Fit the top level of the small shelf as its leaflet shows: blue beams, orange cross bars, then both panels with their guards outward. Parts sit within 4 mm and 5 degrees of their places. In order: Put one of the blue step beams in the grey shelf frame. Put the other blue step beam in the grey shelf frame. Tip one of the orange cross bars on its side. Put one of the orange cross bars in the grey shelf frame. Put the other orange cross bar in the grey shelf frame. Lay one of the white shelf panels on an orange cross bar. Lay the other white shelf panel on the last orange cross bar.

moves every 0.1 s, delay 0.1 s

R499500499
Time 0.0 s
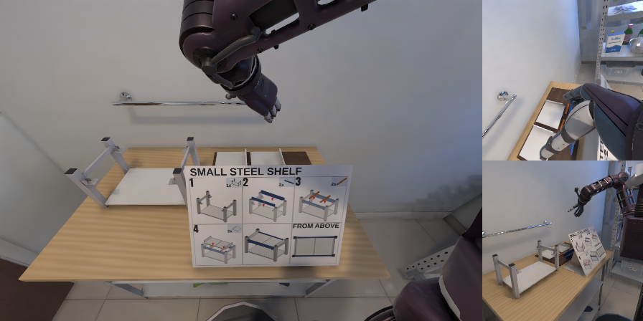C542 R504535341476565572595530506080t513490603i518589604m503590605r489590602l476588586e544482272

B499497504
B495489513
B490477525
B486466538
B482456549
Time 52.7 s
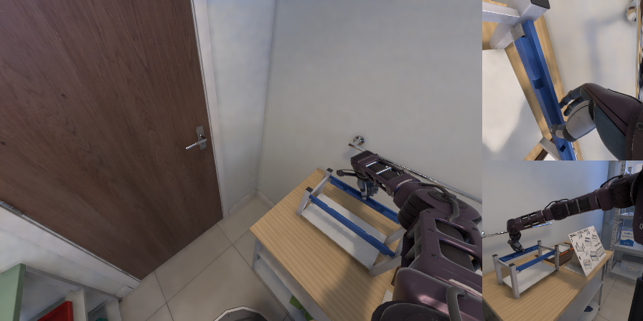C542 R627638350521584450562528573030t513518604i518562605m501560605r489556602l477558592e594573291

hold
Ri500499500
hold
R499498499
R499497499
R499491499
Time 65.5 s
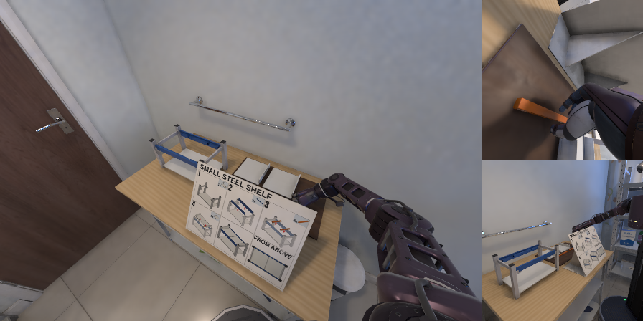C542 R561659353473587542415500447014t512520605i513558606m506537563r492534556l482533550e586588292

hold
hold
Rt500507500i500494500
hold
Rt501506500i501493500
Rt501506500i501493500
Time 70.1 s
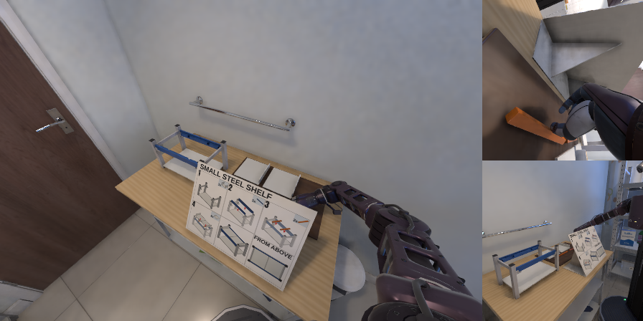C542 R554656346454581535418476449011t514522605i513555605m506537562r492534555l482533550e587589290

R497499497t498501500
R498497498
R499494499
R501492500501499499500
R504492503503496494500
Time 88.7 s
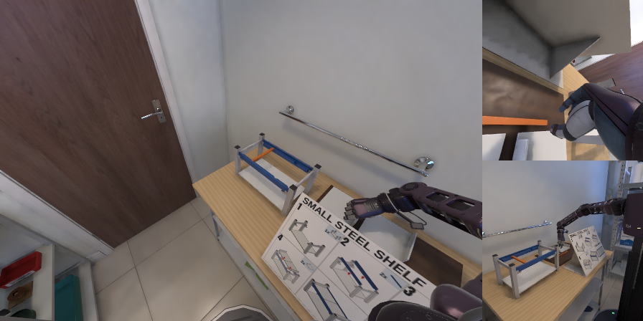C542 R604643324494596527402499482014t512520605i513558606m505536563r492534555l482534549e609563269

R510519489
R503507495
hold
R499499499500500499500
hold
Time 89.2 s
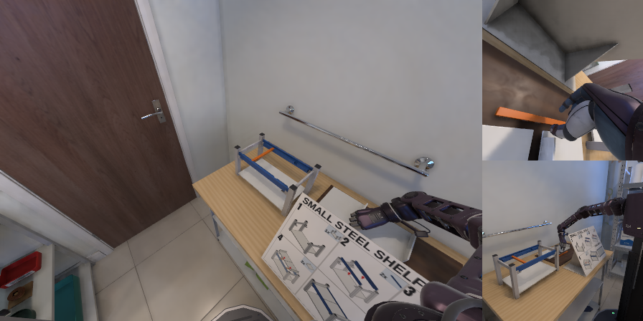C542 R607648321494597525403500477014t512520605i513558606m505536563r492534555l482534549e608566271

R499505501
R499514502
R499520502
R499520501
R498517500500500499500
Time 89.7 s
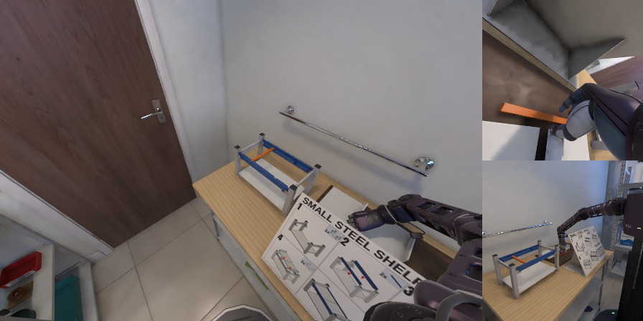C542 R607655322494597525403500477014t512520605i513558606m505536563r492534555l482534549e605571274

R499515499
R499510499
hold
hold
hold
hold
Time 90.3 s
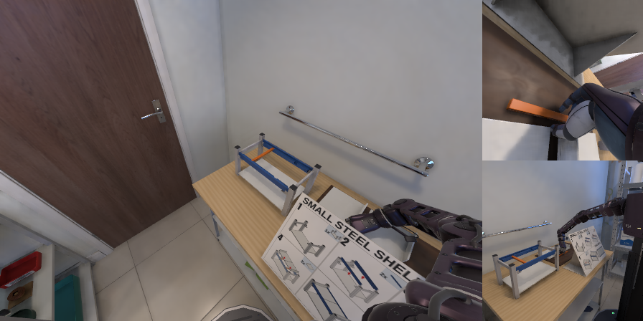C542 R607659322495597525403501477014t512520605i513558606m505536563r492534555l482534549e604575276

hold
R499500500
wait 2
Rt501506500i500494500l501499501
hold
Rt500506500i500493500
Rt500505500i501493500
Rt500505500i501492500
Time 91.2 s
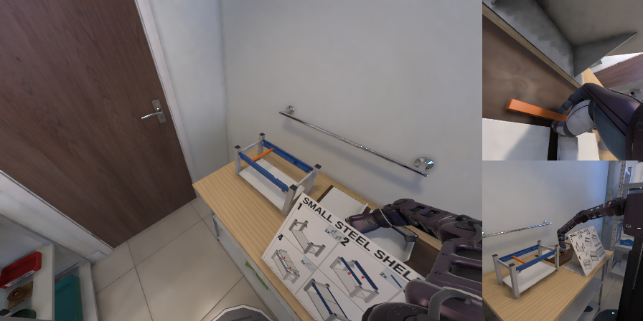C542 R607659322494597525403500477005t513527605i513553606m505536563r492534555l482533550e604575276

R500500500t500501499
Rt501508497i502489496m500500499l500500499
Rt502515494i503484493m500500497r500500497l500500498
R499500500t502520493i503482492
Rt502517494i503485493m500500497l501500498
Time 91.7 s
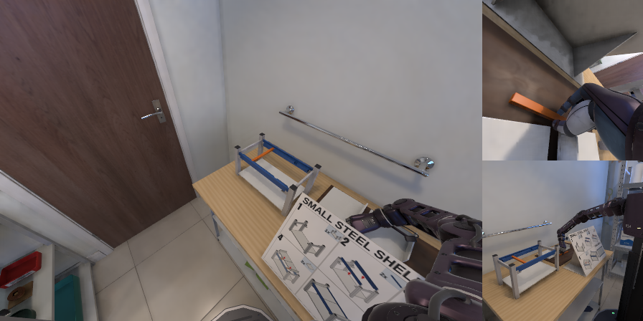C542 R607659322495597525403500477001t512529604i513549606m505536560r492534553l482533548e603575276

Rt502514495i502486494m500500497r500500498l501500498
Rt502509498i501492497r500500498
Rt502507498m500500497r500500498l500500498
R498498500i501492498r500500498l500500498e500504497
R498495500t502509498m500500497r500500498
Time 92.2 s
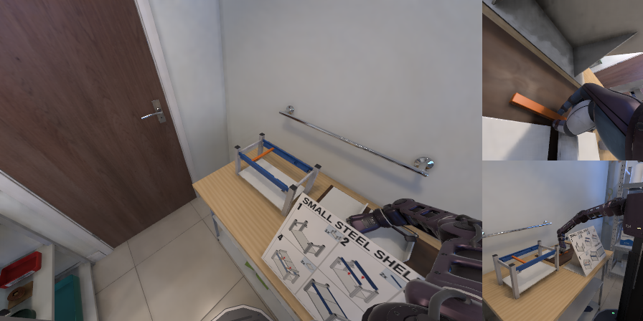C542 R607659322495597525403501477002t512528604i513550606m505537556r492534550l483533546e603575276

R499491499r500501498l500501499
R499486499m500501498l500501499
R500482499t502508497
R499480500r499501499l500501499
R499486500
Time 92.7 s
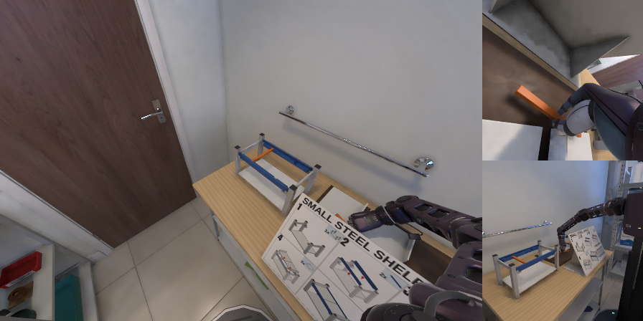C542 R607653322495597525403501477002t514529604i513550606m505538554r492535548l482534544e606571272

hold
hold
Rt500507498r500501500
Rt499507498
Rt498507498
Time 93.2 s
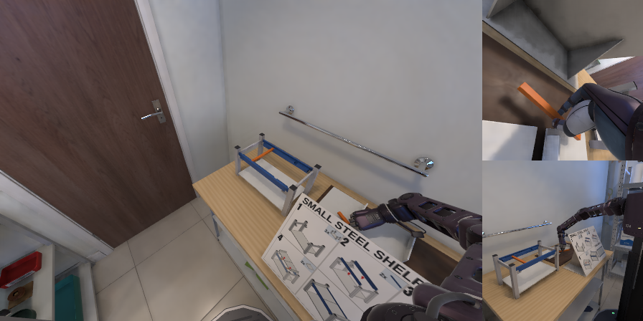C542 R607651322495597525403501477002t514529604i513550606m505538554r491536548l482535544e607570272

hold
Rt498508498
hold
hold
hold
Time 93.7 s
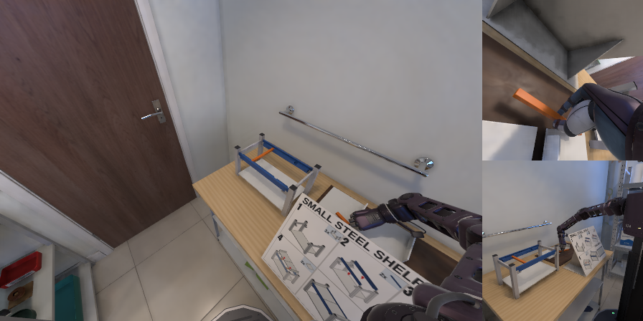C542 R607651322495597525403501477002t512529604i513550606m505538554r491536548l482535543e607570272

hold
hold
R489481508500507500500
R480464516499515501500
R475452521499520501500
R474452521499521502500
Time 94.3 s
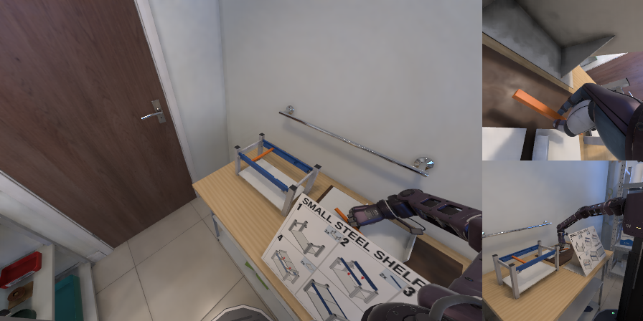C542 R603643326497597525401500489002t512529604i513550606m505538554r491536548l482535543e610563267

R474452523499521502500
R474453523499521502500
R474454522499521502500
R474453522499521502500
R473453523499521502500
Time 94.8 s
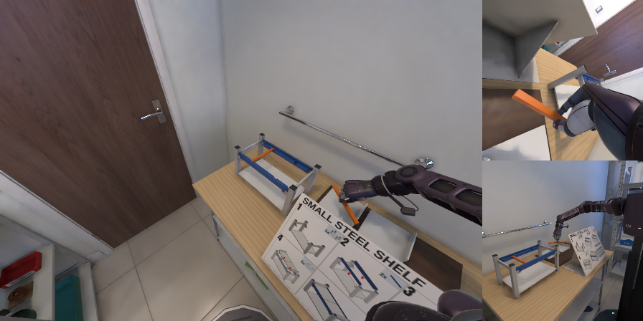C542 R591620337504597523403498524002t511529604i513550606m505538554r491536548l482535543e612555262

R473455524500521502500
R470463527500521502500
R466472530500522502500
R462490534500522503500
R459504536500522503500
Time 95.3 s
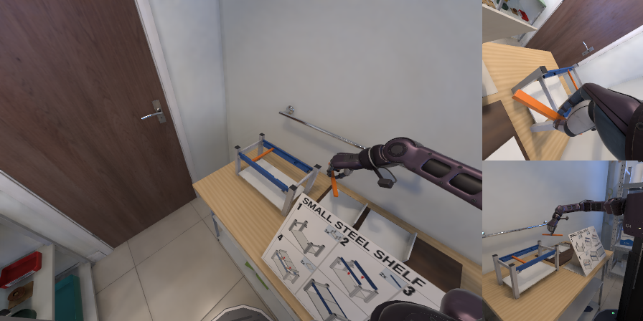C542 R577602350509598520418496557002t511529604i513550606m505538554r491536548l482535543e610557269

R458514537500521502500e482517539
R458517536500521502500
R460518535501520501500
R461520533501520501500
R467522529501517501500
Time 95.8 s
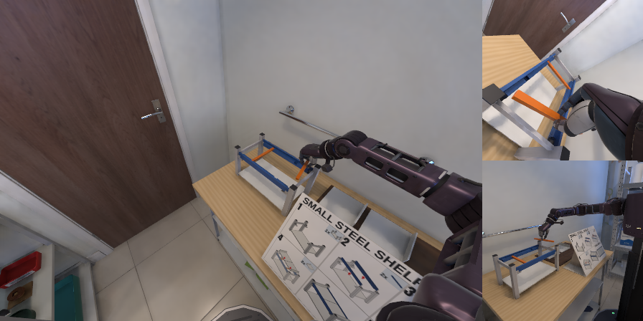C542 R558609368512598516442493581002t511529604i513550606m505538554r491536548l482535543e599565287

R474522522500513501500
R485516512500508500500
hold
hold
hold
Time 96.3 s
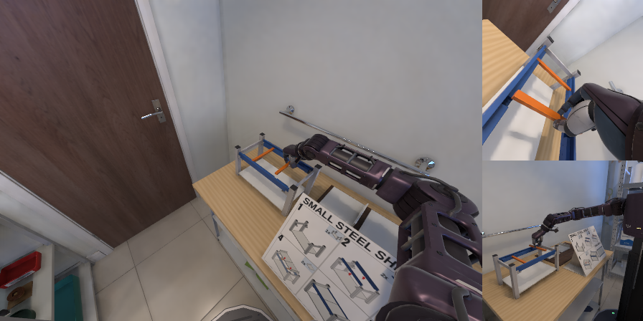C542 R549616376513598515456493590002t511529604i513550606m505538554r491536548l482535543e592570294

hold
hold
hold
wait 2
R500500498
hold
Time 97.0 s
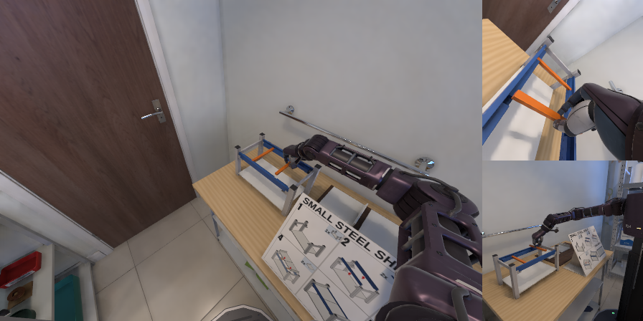C542 R549616376513598515456493589002t511529604i513550606m505538554r491536548l482535543e593570294

hold
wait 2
R498501499500501500500
R497503498499502500500
R497505498499502500500
R498505499499501500500
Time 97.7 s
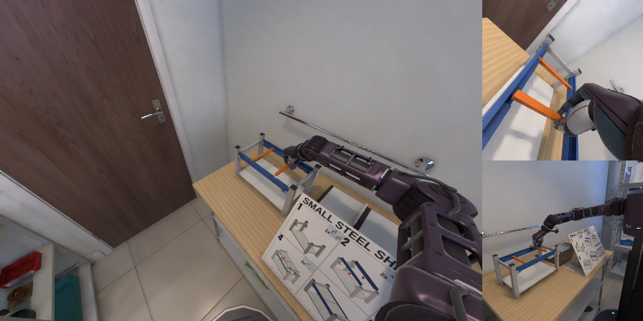C542 R549617375513598513458493590002t511529604i513550606m505538554r491536548l482535543e592570294

R499505499
R499505499
R498505499
R498505499
R499505499
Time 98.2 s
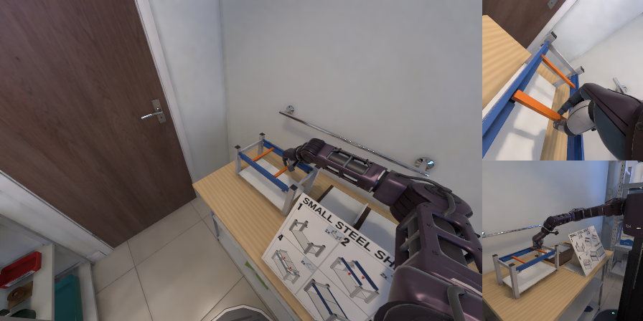C542 R549620375513598513458494590002t511529604i513550606m505538554r491536548l482535543e592571294

R499503500
R498502500
R499501499
hold
R501501498
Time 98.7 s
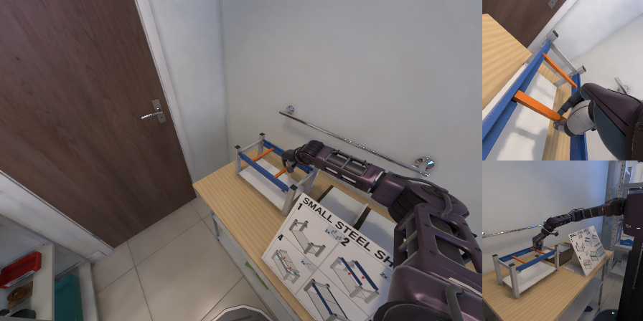C542 R549622375513598513458494590002t511529604i513549606m505538554r491536548l482535543e591572294

R500500498
R499501498
R498501499
R498503500
R499503500
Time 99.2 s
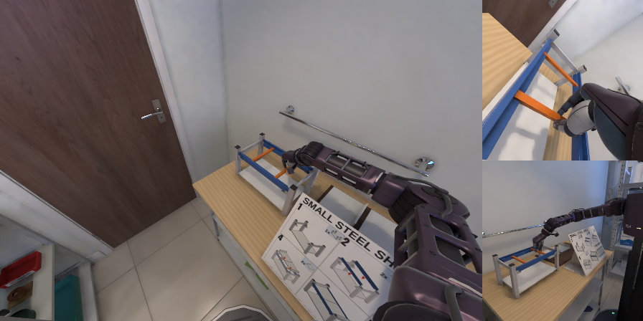C542 R549623375513598513458494590002t511529604i513549606m505538554r491536548l482535543e591573294

hold
hold
hold
Rt501504499i500496499
Rt499500500i500499500
Rt500498500i500502500
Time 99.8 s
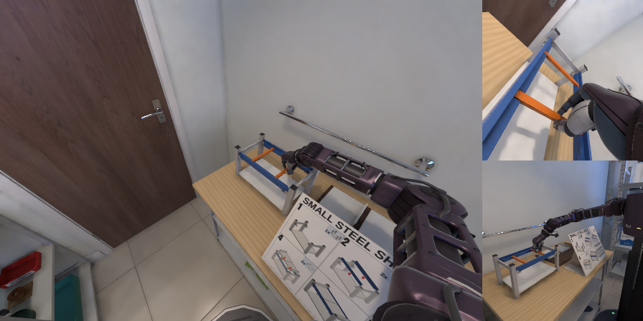C542 R549624375513598513458494590003t511528604i513550606m505538554r491536548l482535543e591573294

Rt500496500i500504500
Rt501494500i500507499m500500502r500500501l500500501
Rt501496500i499505499m500498503r500499504l501498502
Rt501498500m500500503r500500503l500499504
Rt501500500i499500500m500498504r500499505
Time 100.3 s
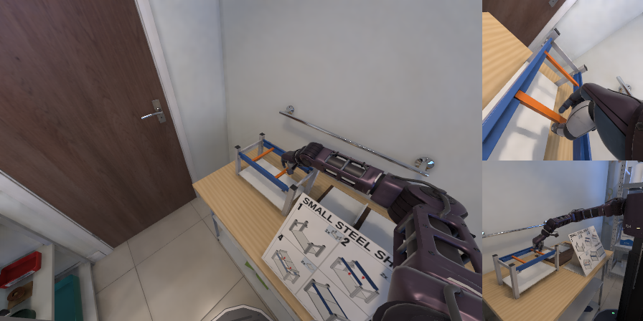C542 R549624375513598513458494590011t512523604i512557605m505536556r491535551l482533546e591573294

Ri500499500l500500502
Rm500499503r500499503l500500501
R499499499l500500501
R499498499l500500501
R499492499m500501501l500500501
R499484499m500501501
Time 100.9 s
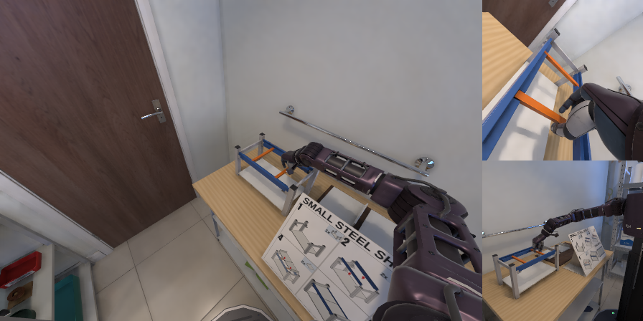C542 R549623375513598513458494591010t512523604i512556605m505535560r492534555l482533549e591572294

R499471499m500501501l501500501
R499460499m500501502
R499451499
R499449499
R499448499
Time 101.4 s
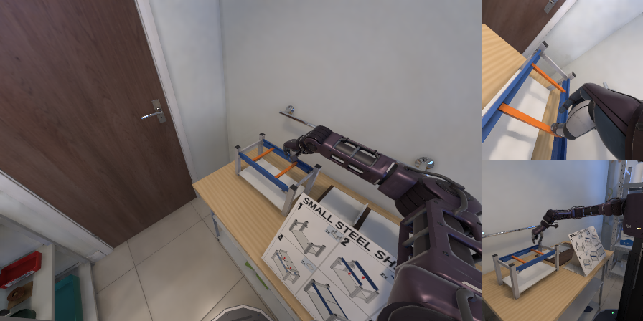C542 R549601375513598513458494590010t512523604i513556605m505536562r492534555l482533550e593566295

R499448499e500479504
R499459499
R499478499
hold
hold
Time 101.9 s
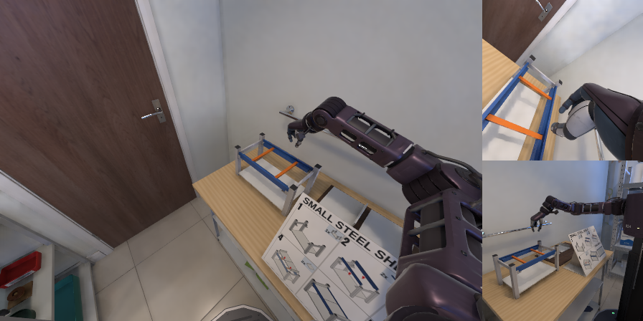C542 R549588375513598513458494590010t512523604i513556605m505537562r492534555l482533550e592559296

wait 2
Rt500499501i500501501m500500501
Rt500492502i500510502m499501510r500500503l500499501
R499499499t500481502i502521502m498509527r500501522l501498513
Rt500473499i502525499m497533539r497522543l499508532
Rt501475497i505522497m498550531r496548542l496535539
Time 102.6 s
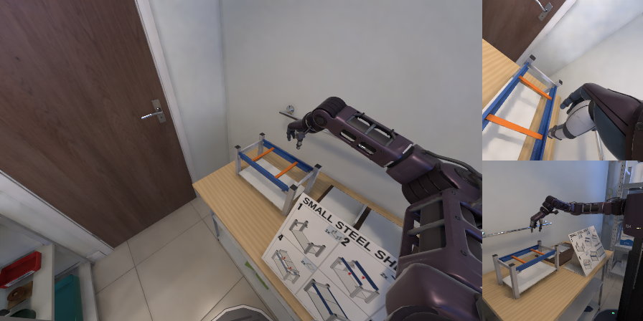C542 R549588375513598513458494590054t512500606i514580607m503556599r490543591l482534575e592560296

Rm500537514r498549523l493552523
Rt500493498m501521501r501529505l495542504
Rm501509499r501515498l499520495
Rr501508498l500508496
Rm500503500
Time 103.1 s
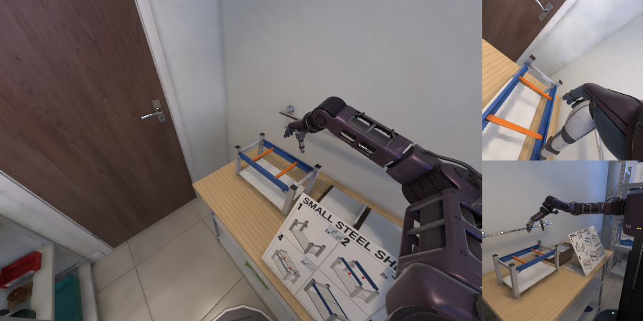C542 R549588375513598513458494590080t513490603i518587605m504588605r489588603l477582589e592560296

Rl499506497 B497499502
Rr500501500 B489496509
B478491518
B466486528
B456482536
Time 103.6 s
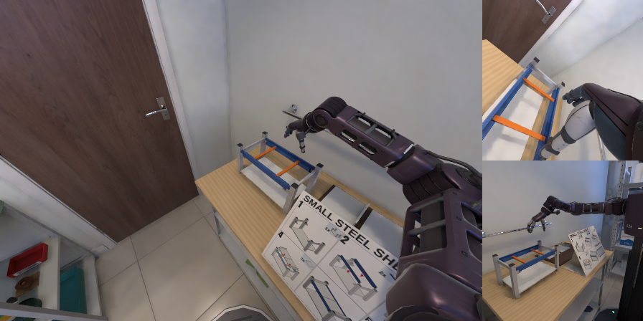C542 R549588375513598513458494591080t512490603i518587605m503589605r490590602l476588586e593559296

B448478542
B442475547
B439473550
B439474550
B441475549
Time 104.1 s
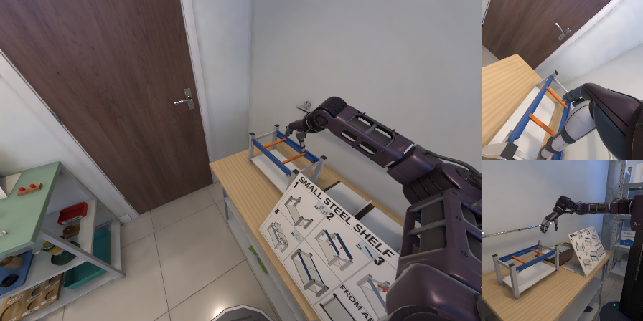C542 R549588375513598513458494590080t512490603i518587605m503589605r490590602l476588586e592560297

B445476545
B452479540
B460483533
B470488525
B481493515
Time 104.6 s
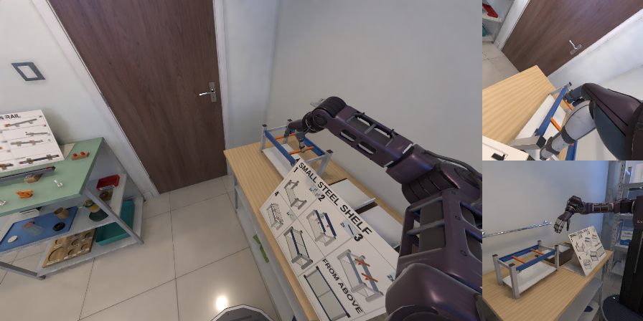C542 R549588376513598513458494590080t512490603i518587605m503589605r490590602l476588586e592560297

hold
hold
hold
hold
hold
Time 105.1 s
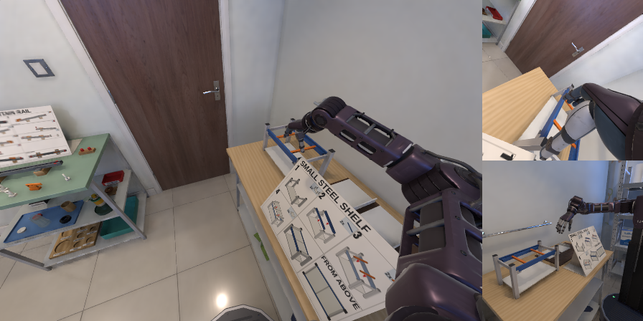C542 R549588375513598513458494590080t512490603i518587605m503589605r490590602l476588586e593559296

hold
hold
hold
R518495487502499498500t500502501i500498501m500498500r500497500l500498501
R538490473504499497500t500511501i500488500m500488500r500488500l501491505
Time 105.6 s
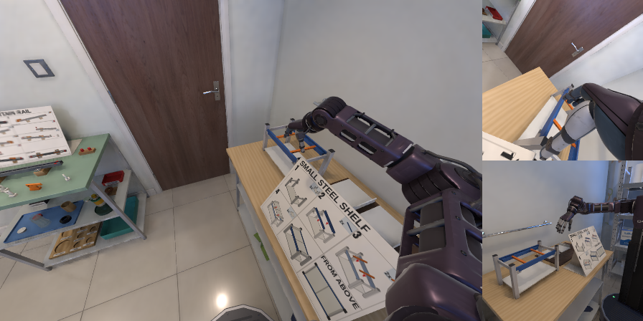C542 R553587372515598514457493590080t512491604i518586605m503588605r490588602l476586587e594559294

R552487463505498496500t500512501m500488500r500488500
R551487463504498497500t500511501i500490500m500488500r500488500l500493503
R551490465504498496500t500506500i500489500m500488500r500488500l500492502
R549492466504499496500t500503499i500488500m500488500r500488500l500485502
R550495465504499496500t500503498i500489500m500488500r500488500l500485501
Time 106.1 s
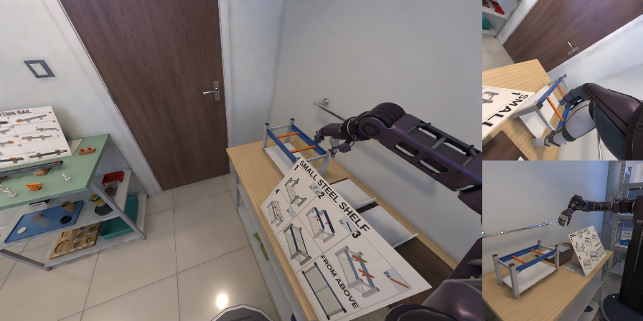C542 R576583358520596522455489588051t513504605i518567606m503569605r490569602l477571592e609554270

R551497464504498497500t500508500i500489500m500488500r500488500l500488500
R552498464505498497500t500511500i500494500m500495500r500495500l500496500
R552499465505499496500t500511500i500495500m500495500r500495500l500496500e506485447
R551500465504499496500t500511500m500497500r500497500e502488450
R550501466504499497500t500502499i500497499e499492454
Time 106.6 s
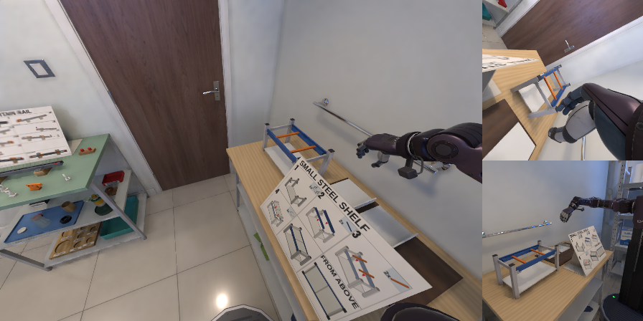C542 R604581339525592531451484586025t513519605i518556606m504557605r490557602l477558592e614546244

R551504466505499497500t501507498i500495498m500496499e498498459
R550510467505499496500t500503500i500499500m500499500
R547521469505499496500t501510498i500497499m500498499
R542533471505499496500t501514497i500495499m500497499
R535542476505499496500t500499501i500502501m500501501
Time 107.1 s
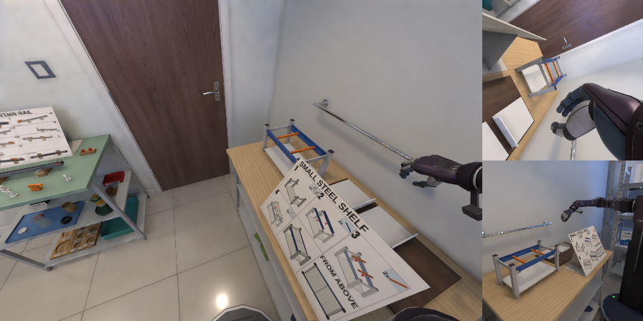C542 R626590326529588539449480584011t514529603i518551604m504554604r490556602l477558592e613550226

R530549480505498496500m500502501
R526553483505499496500i500505501
R524555484505499496500
R522555484504499496500
R522555484504499496500
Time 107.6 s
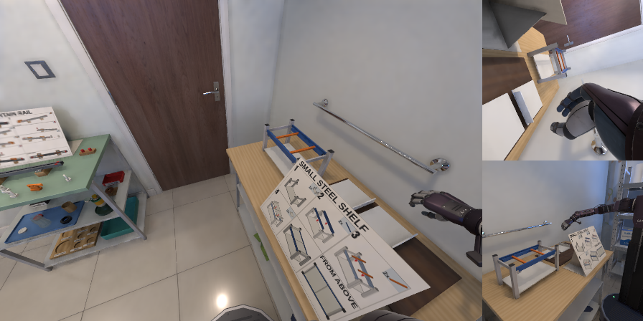C542 R640615317533582547446475581020t513523605i518555605m503556605r490556602l477558592e610570221

R522555484504499496500
R521553486504499497500
R516548489504499497500
R512540492
R506524495
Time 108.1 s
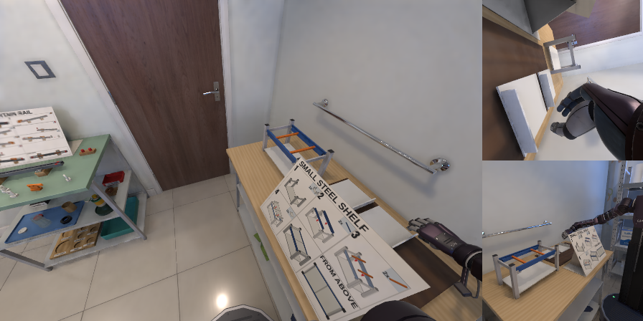C542 R650642310536577553444472578020t513523605i518556605m504556605r490556602l477558592e602592227

R502510498
hold
hold
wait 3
R498498502
hold
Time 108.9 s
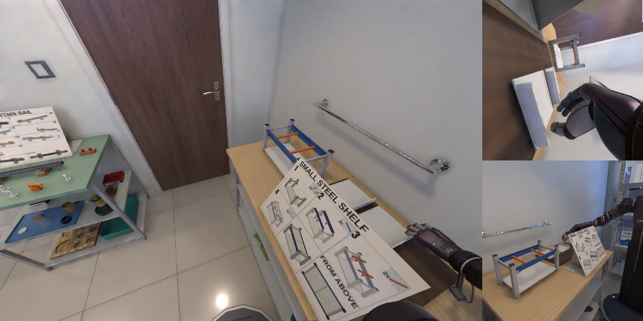C542 R650643310536577553444473578020t513523605i518556605m504556605r490556602l477558592e602593229

hold
hold
R498509501501500500500
R497519502
R497523502
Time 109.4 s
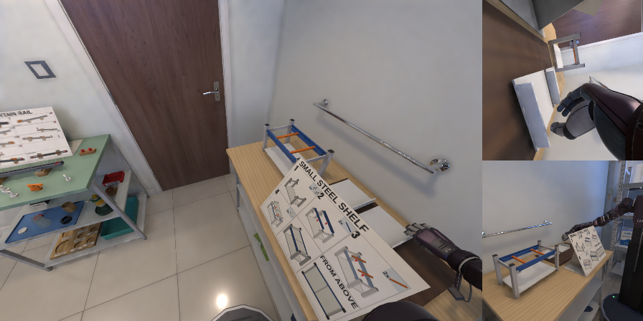C542 R650646311536577553444472578020t513523605i518556605m504556605r490556602l477558592e601596231

R498520501e497511511
R499516500e498508509
R499514500e498506510
hold
R498503500
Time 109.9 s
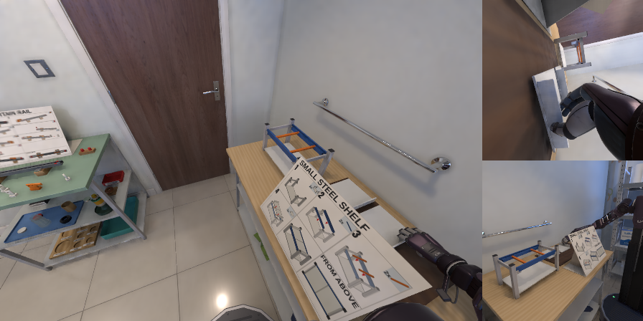C542 R650653311536576554444472578020t513523605i518556605m504556605r490556602l477558592e600599235

hold
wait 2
Rt500506500i500495500m500495500r500495500l500495500
hold
Rt500506500i500495500m500494500r500495500l500494500
Rt500506500i500495500m500494500r500495500l500494500
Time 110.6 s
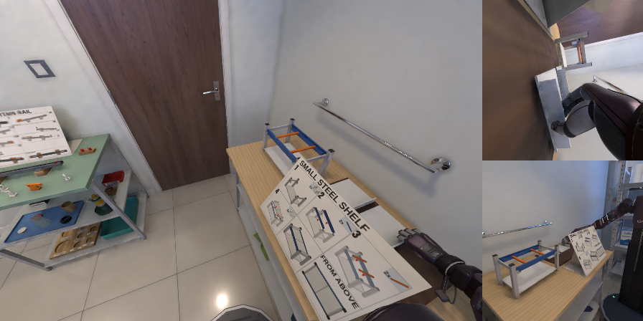C542 R650653311536577553444472578011t513528605i518551605m504551606r490552602l476554592e600599235

Rt500505500i500495500m500494500r500495500l500494500
Rt500506500i500495500m500494500r500495500l501494500
Rt500501499i500495500m500499499r500495500l501495500
Rt501517493i499492496m500495497r500494500l500495500
Rt504531483i499484492m501491495
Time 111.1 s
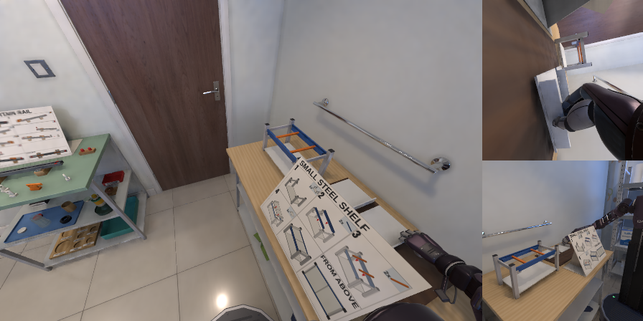C542 R650653311536577553444472578003t513531605i518547606m503546606r490544602l477545592e600599235

Rt506540474i499479488m501488494
Rm501488493
Rt505536476m499487492r501493497
Ri498478488m498486492r501492496
R499497500
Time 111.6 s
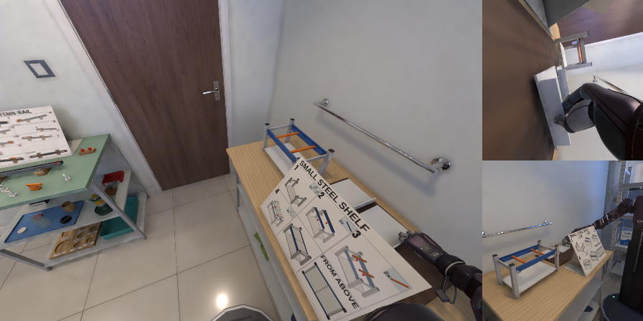C542 R650653311536577553444472578000t514535604i518546605m508546606r489542603l476542592e600599235

R499493500
R499488500t505535477m502487493r502496498
R498484501
R498479500
R498481500501500500500m497486492r501494497
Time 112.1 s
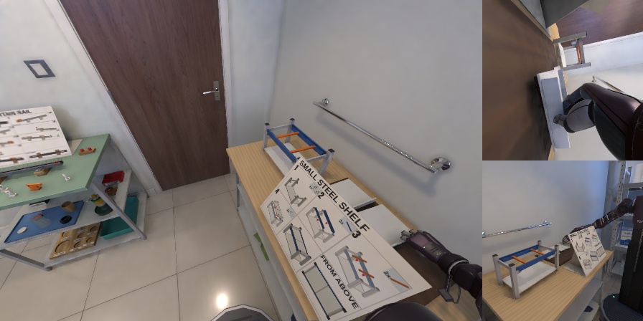C542 R650648311536577553444472578000t515535604i518547605m508546606r490541602l476542592e601596231

R498489500
hold
hold
Rr501495497
Ri498477487
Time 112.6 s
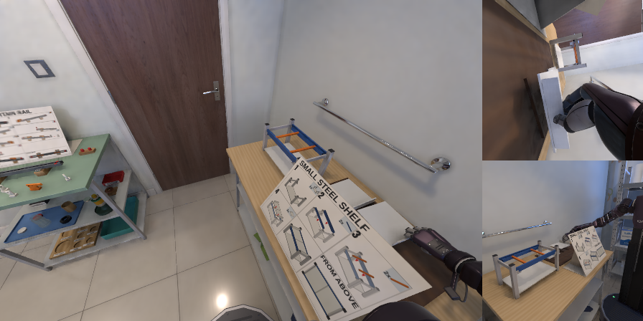C542 R649645311536577553444472578000t515535604i518547605m505546606r490540602l476542592e601595230

hold
Rt503535477
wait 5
R490481511
R481463522500500499500
R475452529e515469490
